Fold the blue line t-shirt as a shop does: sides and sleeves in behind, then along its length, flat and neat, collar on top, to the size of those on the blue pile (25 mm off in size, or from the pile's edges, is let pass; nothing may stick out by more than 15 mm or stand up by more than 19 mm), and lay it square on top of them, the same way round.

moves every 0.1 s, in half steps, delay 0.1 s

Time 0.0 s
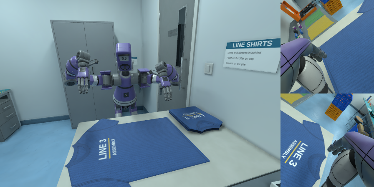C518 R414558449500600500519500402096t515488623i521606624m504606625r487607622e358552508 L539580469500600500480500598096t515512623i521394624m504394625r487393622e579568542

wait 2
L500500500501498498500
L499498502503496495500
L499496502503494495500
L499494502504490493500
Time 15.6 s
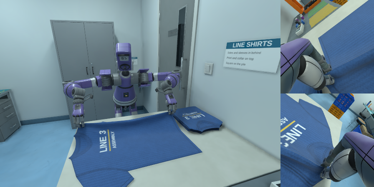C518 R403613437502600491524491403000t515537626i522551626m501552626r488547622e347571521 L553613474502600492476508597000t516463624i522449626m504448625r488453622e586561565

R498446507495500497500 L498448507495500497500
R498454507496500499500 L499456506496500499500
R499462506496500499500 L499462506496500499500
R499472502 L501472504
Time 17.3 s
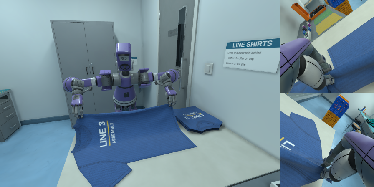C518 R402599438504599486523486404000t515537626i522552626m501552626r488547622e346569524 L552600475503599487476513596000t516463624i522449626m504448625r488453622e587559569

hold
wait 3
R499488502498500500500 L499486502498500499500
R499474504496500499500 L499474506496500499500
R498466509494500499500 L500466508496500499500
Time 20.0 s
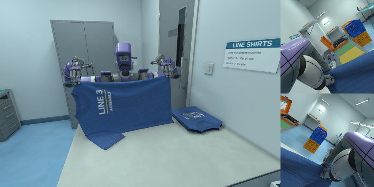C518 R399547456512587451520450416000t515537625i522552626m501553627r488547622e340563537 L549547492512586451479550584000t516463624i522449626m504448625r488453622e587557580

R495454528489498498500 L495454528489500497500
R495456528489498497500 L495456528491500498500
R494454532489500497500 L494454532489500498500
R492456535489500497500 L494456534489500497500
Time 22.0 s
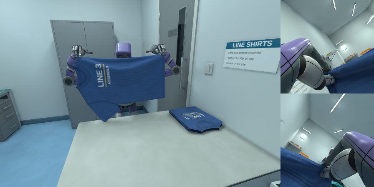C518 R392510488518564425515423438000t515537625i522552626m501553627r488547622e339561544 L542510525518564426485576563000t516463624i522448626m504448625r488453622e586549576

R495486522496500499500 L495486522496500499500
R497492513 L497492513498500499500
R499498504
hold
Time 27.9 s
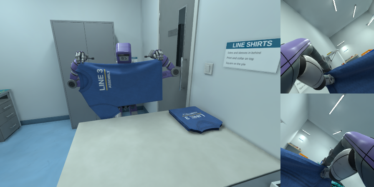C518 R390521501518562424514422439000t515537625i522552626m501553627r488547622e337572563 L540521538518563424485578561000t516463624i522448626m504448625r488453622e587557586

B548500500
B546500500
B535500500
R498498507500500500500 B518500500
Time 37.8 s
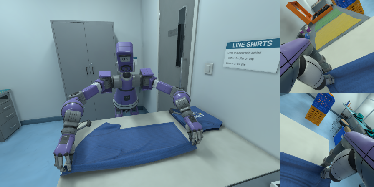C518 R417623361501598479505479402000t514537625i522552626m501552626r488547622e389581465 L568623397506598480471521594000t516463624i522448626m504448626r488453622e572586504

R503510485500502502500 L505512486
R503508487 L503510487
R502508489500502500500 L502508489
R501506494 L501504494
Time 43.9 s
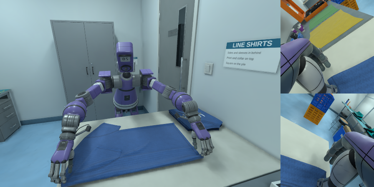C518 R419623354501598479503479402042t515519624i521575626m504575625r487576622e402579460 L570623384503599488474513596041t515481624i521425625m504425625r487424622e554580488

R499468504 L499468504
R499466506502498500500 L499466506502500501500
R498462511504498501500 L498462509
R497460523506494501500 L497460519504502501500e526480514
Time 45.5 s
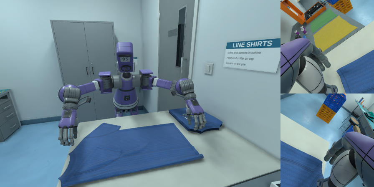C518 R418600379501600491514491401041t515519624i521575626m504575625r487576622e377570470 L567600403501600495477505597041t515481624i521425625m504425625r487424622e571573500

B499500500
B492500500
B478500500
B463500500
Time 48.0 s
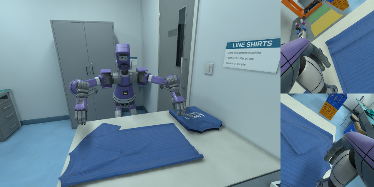C518 R412603430501600492515492401041t515519624i521575626m504575625r487576622e364572517 L557603449501600495478505597041t515481624i521425625m504425625r487424621e564575547

R522528556 L495528522
R522528558504498499500 L495528522502500501500
R523528560504498501500 L496530524
R523528560504498501500 L495528522502502500500
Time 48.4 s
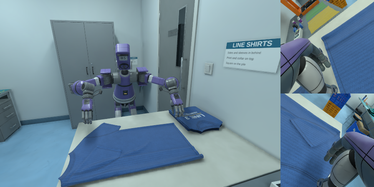C518 R417609444501600494516494401041t515519624i521575626m504575625r487576622e358575523 L556609455500600497479503598041t515481624i521425625m504425625r487424622e568579552

R523528560504498501500 L495530522502502501500
R523528560506498499500 L493528522502502501500
R522528556504498501500 L495528522
R522526556504498501500 L495526522502502500500
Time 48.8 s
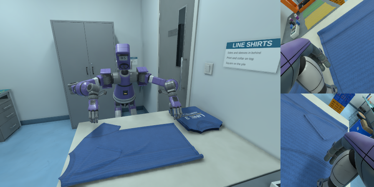C518 R422615456500600497517497401041t515519624i521575626m504575625r487576622e355577526 L555615459500600498480502598041t515481624i521425625m504425625r487424622e570582556

R521526552 L497526519
R517522545504498499500 L496520517502502501500
R514520540 L496520515
R512516532 L497516513
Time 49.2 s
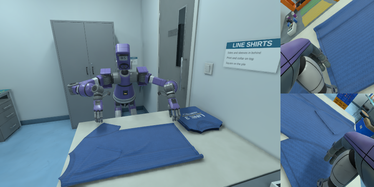C518 R426620466500600499518499402041t515519624i521575626m504575625r487576622e354578527 L554620463500600499481501598041t515481624i521425625m504425625r487424622e571583559

R507508519
hold
hold
hold
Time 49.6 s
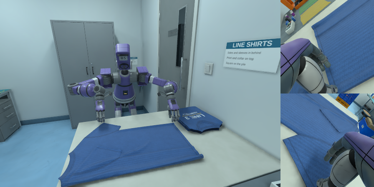C518 R427622470500600499519499402041t515519624i521575626m504575625r487576622e354579528 L554622465500600500481500598041t515481624i521425625m504425625r487424622e572584560

hold
R500512500 L502512500
R500524500 L504524499
R498532500 L506532499
R498532499 L505532497e500502502
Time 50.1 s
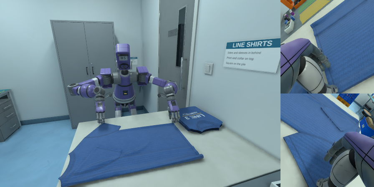C518 R427626470500600500519500402041t515519624i521575626m504575625r487576622e354580528 L555626464500600500481500598041t515481624i521425625m504425625r487424622e572586561

R496530499 L503532497e500502502
R498526500 L504526499e498508500
R498522500 L502524501
R500518500 L500518500
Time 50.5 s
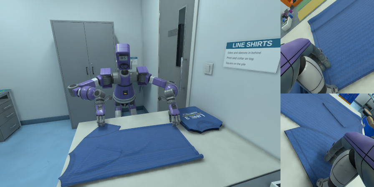C518 R426631470500600500519500402041t515519624i521575626m504575625r487576622e353582529 L555631464499600500481500598041t515481624i521425625m504425625r487424622e572586561

R500514500 L500514500
R500512500 L500510500
R500508500 L500506500
L500506500
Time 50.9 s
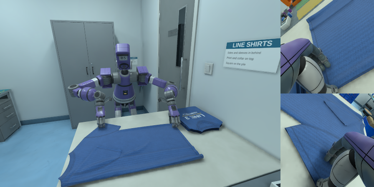C518 R426634470500600499519499402042t515518624i521575625m504575625r487576622e354583529 L555634464500600499481500598041t515481624i521425625m504425625r487424622e572588561

L500506500502500500500
Ri501500500 L500504500
hold
Ri501501500
Rt500500501m499500501
Rt500503500i500496500m500497500r500496500 Lt500497500i500504500m500504500r500504500
Rt500505500i500495500m500495500r500495500 Lt500495500i500505500m500505500r500505500
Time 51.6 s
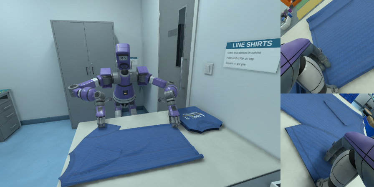C518 R426634470500600499519499402042t515518624i522575625m504575625r487576622e354583529 L555634464500600500481500598041t515481624i521425625m504425625r487424622e571588561

Rm500495500r500495500 Lr500505500
Rt500505500i500495500m500495500r500495500 Lt500496500i500505500m500505500r500505500
Rt500504500i500495500m500495500r500495500 Lt500496500i500505500m500505500r500505500
Rt500504500i500495500m500495500r500495500 Li500505500r500505500
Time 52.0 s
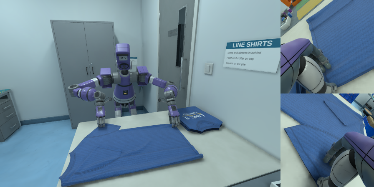C518 R426634470500600499519499402031t515522624i521568626m504569625r487568622e354583529 L555634464500600500481500598029t515476624i521431625m504432625r488432622e571588561

Rt500505500i500494500m500495500r500495500 Lt500496500i500505500m500505500r500505500
Rt500505500i500494500m500495500r500495500 Lt500496500i500505500m500505500r500505500
Rt500505500i500494500m500495500r500495500 Lt500496500i500505500r500505500
Rt500505500i500494500m500495500r500494500 Lt500496500i500506500m500505500r500505500
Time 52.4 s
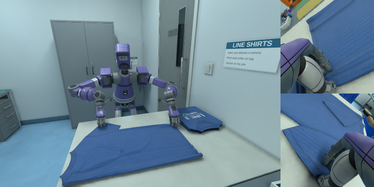C518 R426633470500600499519499402023t515526624i521563626m504564625r487563622e354583529 L555634464500600500481500598021t515472624i521435626m504436625r488437622e571588561

Rt500505500i500494500m500495500r500494500 Lt500496500i500506500m500505500r500505500
Rt500506500i500493500m500495500r500494500 Lt500496500i500506500m500505500r500505500
Rt500506500i500493500m500495500r500494500 Lt500496500i500506500m500505500r500505500
Rt501506500i499493499m500495500r500494500 Lt500495500i500507500m500505500r500505500
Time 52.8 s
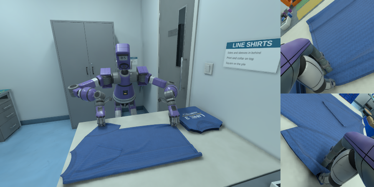C518 R427633470501600499519499402010t514531625i522556626m504557625r487555622e354583529 L555634464500600500481500598010t515467624i521442626m504442625r487444622e571588561

Rt501506500i499492499m500495500r500494500 Lt500495500i500507499m500505500r500505500
R500508500502500501500t500506500i500493498m500495500r500494500 Lt500495500i500508499m500505500r500505500
Rt500506500m500494500 Lt500494500i500507499m500505500r500505500
Rt500502500m500494500 Lt500493500i500506499m500505500r500505500
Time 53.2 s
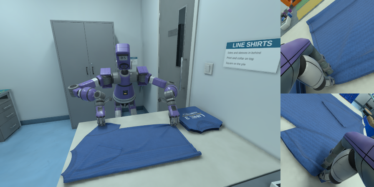C518 R427633470500600500519500402002t515535625i521550626m504552626r487549622e354583529 L555634464500600500481500598002t515465625i521448626m504447626r487449622e571588561

Rt501507498i499498499m500498499 Lt500492499m500506499
Rt502522492i498489495m500495496 Lt501486495i499509497m501505498
Rt504535484i497481491m501491494 Lt503471488i498517493m501509495
Rt506541478i497476488m501489493 Lt505458479i497524488m501513493
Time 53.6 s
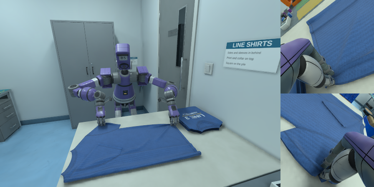C518 R427633470500600500519500402000t515536625i521551625m504550625r487547622e354583529 L555634464500600500481500598000t515464626i522450626m504449626r487453622e571588561

Rm501489494 Lt505457477i497524487
Lm500513493
Rt505540479
hold
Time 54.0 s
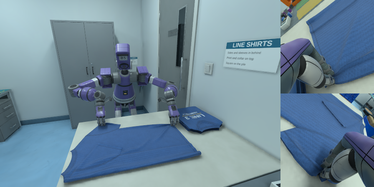C518 R427634470500600500519500402000t515537625i522551626m506550625r487547622e354583529 L555634464500600500481500598000t516463626i521449626m507449626r487453622e571588561

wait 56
R499504502 L500504502
R499502504 L501500504
R499500506502500501500 L501498506502500500500
R498496509 L500494508504500501500
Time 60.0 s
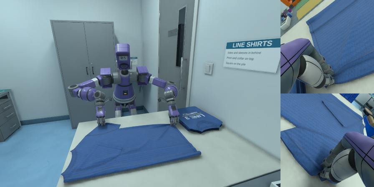C518 R426633471500600500519500402000t515537625i522551626m506550625r487547622e354583529 L555634465500600500481500598000t515463625i522449626m506449626r487453622e572588561

R498492511502500500500 L497492511
R497492515504500499500 L497490513502500501500
R497492519504500501500 L497490519
R495490522 L497490521504500499500
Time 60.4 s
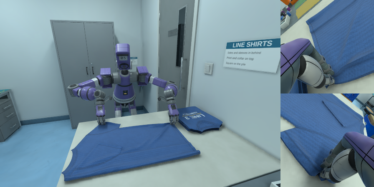C518 R426632473500600502519502402000t515537625i522551626m506550625r487547622e353582529 L555632467499600502481498598000t515463625i522449626m506449626r487453622e572587562

R496490524502500501500 L496492524504500501500
R494490526504500501500 L494492526504500501500
R495492528508500500500 L495494530507500502500
R494492532511500502500 L494494532511500502500
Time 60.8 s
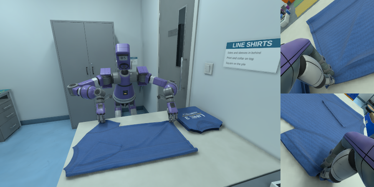C518 R425630479499600505519505402000t515537625i522551626m506550625r487547622e351580532 L553630473499600505481495598000t515463625i522449626m506449626r487453622e575585566

R493492539511500502500e490484509 L493494537511500502500
R492492543511498502500 L493494541511500502500
R491494546511500502500 L493496547511500502500
R491494546509500502500 L491498547509500502500
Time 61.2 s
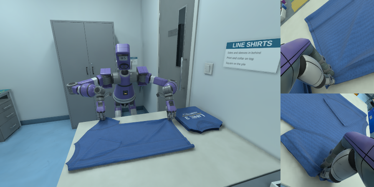C518 R423628487498599513519513403000t515537625i522551626m506550625r487547622e348578534 L552629481498599513481487597000t515463625i522449626m506449626r487453622e577584570

R492496543509500502500 L491500546509500502500
R492496543509500502500 L492498543509500502500e512484526
R493496539509500502500 L493498537507500502500
R494496532 L494498532507500502500
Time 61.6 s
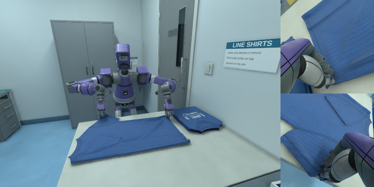C518 R421627497497598518518519404000t515537625i522551626m506550625r487547622e346576537 L550628491497598518481482596000t515463625i522449626m506449626r487453622e579582575

R497498519504500501500 L497502519
L498500507
hold
L500500500
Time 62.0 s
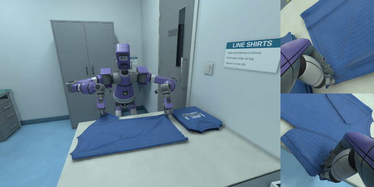C518 R421627501496598521518521404000t515537625i522551626m506550625r487547622e346576538 L549628494496598521481479596000t515463625i522449626m506449626r487453622e580581576

hold
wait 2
R500500500498500500500
hold
hold
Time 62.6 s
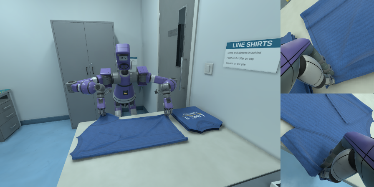C518 R421627500496598520518521404000t515537625i522551626m506550625r487547622e346576538 L549628494496598521481479596000t515463625i522449626m506449626r487453622e580581576

hold
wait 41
R501492494 L500500498
R502482489 L501498496502500500500
R504476483 L502498493
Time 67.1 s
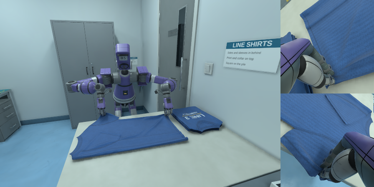C518 R421626500496598520518521404000t515537625i522551626m506550625r487547622e346576538 L549628494496598521481479596000t515463625i522449626m506449626r487453622e580581576

R503476481 L501498494502500501500
R505474478 L501498494504500501500
R506472474 L502496491
R505472472 L502498491504500501500
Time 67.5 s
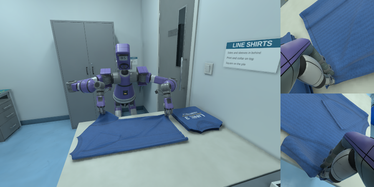C518 R422620495496598520518521404000t515537625i522551626m506550625r487547622e348575534 L550628493495597523481476595000t515463625i522449626m506449626r487453622e579582573

R507474469 L502498491
R506476466 L502498489504500501500
R507478461 L502498489504500501500
R508480457 L502498489504500501500
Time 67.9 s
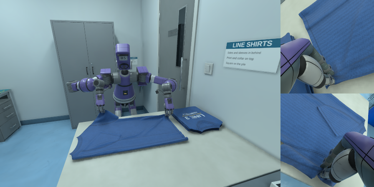C518 R423615489496598520518521404000t515537625i522551626m506550625r487547622e350574531 L550627491494596526481473595000t515463625i522449626m506449626r487453622e578582571

R509480454 L503496489506500501500
R510482450e522492474 L503496487506500501500
R509484444e524490473 L501498487506502501500
R510486440 L503498487509502502500
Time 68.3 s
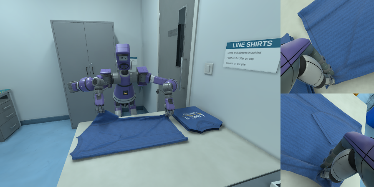C518 R425611477496598521518521404000t515537625i522551626m506550625r487547622e356573524 L550627488494595531482469593000t515463625i522449626m506449626r487453622e576582566

R511488437 L503498487509500502500
R513490437 L503498485506500501500
R513494437 L503500485506500501500
R511500437 L503500487509500502500
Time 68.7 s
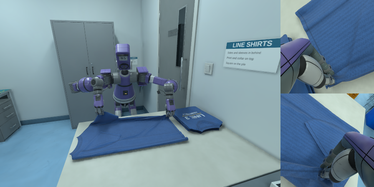C518 R428609465496598521518521404000t515537625i522551626m506550625r487547622e362572519 L551626486493593535483464592000t515463625i522450626m506449626r487453622e574582563

R511506436 L503502485509500502500
R513514435 L503502485506500501500
R513518437 L503502485506500501500
R512522441 L503502487506500501500
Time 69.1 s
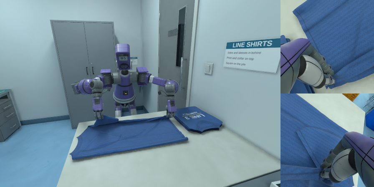C518 R431611450496598521518521404000t515537625i522551626m506550625r487547622e372573512 L552627483492591541483458589000t515463625i522450626m506449626r487453622e571582557

R511524444 L503504487508500500500
R510526448 L503504487506500501500
R507524453 L502504489507500502500
R506524457 L502504491
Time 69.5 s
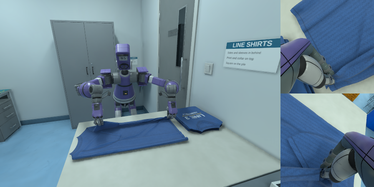C518 R433616439496598521518521404000t515537625i522551626m506550625r487547622e381575508 L552627480491588546483453587000t515463625i522450626m506449626r487453622e568581552

R507524461 L502504491504500501500
R508524467 L502504493504500501500
R507524469 L501506494504500501500
R505524472 L501506494504500499500
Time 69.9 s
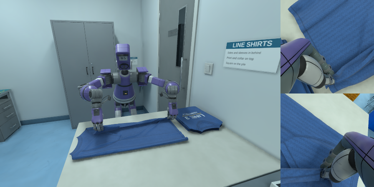C518 R434621431496598521518521404000t515537625i522551626m506550625r487547622e388576505 L552628479490587549484450585000t515463625i522450626m506449626r487453622e565581549

R504524474 L501506494504500499500
R503522479 L501504496
R502522483 L501504498502500501500
R504520485 L501504498502500501500
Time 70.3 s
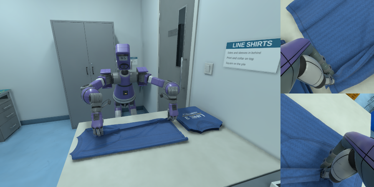C518 R435626426496598521518521404000t515537625i522551626m506550625r487547622e393577504 L553629478490586551484448584000t515463625i522450626m506449626r487453622e564582548

R503518487 L501504496504500501500
R502510493 L500502498502500500500
hold
hold
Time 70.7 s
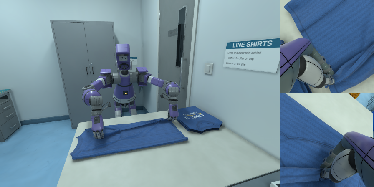C518 R435628425496598521518521404000t515537625i522551626m506550625r487547622e396578504 L553630477490585552484447583000t515463625i522450626m506449626r487453622e563582546

L500500500
hold
hold
R500500498
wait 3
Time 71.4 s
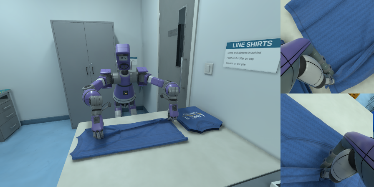C518 R435628425496598520518521404000t515537625i522551626m506550625r487547622e396578504 L553630478490585552484447583000t515463625i522450626m506449626r487453622e563582547

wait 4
R501500496 L501500496
R502500493498500499500 L502500491
R502500491496500499500 L503500489
R502502489496500499500 L503502489
R503502487496500499500 L503502487
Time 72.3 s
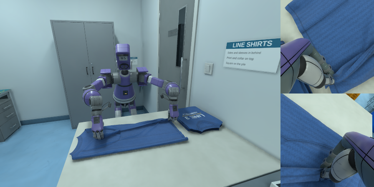C518 R435628423496598519518519404000t515537625i522551626m506550625r487547622e397578503 L553630476490585552484447583000t515463625i522450626m506449626r487453622e561581545

R503502487496500499500 L503502485
R501502487496500499500 L503500485
R501502487496500499500 L503500487
R502502489496500499500 L503500489
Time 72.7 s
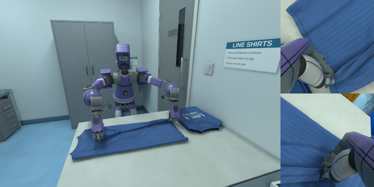C518 R436629420497599516519516403000t515537625i522551626m506550625r487547622e399578503 L553630473490585552484447583000t515463625i522450626m506449626r487453622e559581542

R502500491 L502500491
R501500496498500500500 L501500494
hold
hold
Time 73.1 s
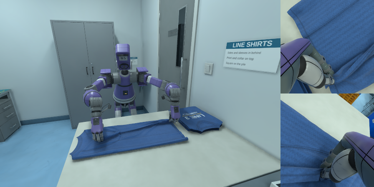C518 R437629419497599514519514403000t515537625i522551626m506550625r487547622e400578503 L554630471490585552484447583000t515463625i522450626m506449626r487453622e557580541

hold
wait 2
L501500498
R500502498 L502500493
L502498489
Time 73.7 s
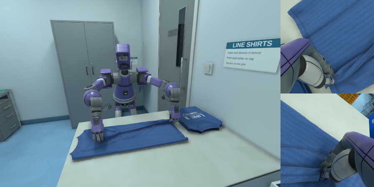C518 R436629419497599514519514403000t515537625i522551626m506550625r487547622e400578503 L554630471490585552484447583000t515463625i522450626m506449626r487453622e557580540

L501498487
L502498489
L502500491
L501500494
